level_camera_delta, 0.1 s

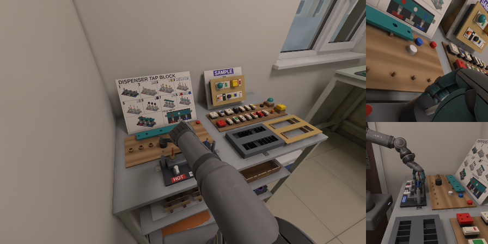R 27 467 399, -1 100 0, 39 1 92, 35, tips 12 16 105, 18 63 105, 3 64 106. Camera 538, 0 62 79, 100 0 0

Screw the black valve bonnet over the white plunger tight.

R500499500501544499485t501513498i499489498m500492498
